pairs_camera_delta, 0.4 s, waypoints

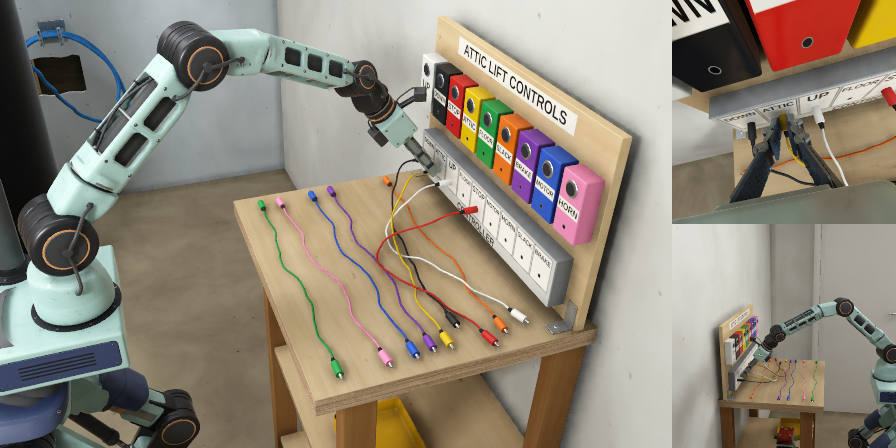R 202 -128 1515, 59 54 60, 32 52 -79, 12. Base. Camera 823, 0 -83 -55

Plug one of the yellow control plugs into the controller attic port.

position x=+0 y=-1 z=+0 rotation rx=+0.1 ry=+0.1 rz=-0.2 grip=+12 | base forward=+0 left=+0 turn_left=+0.0
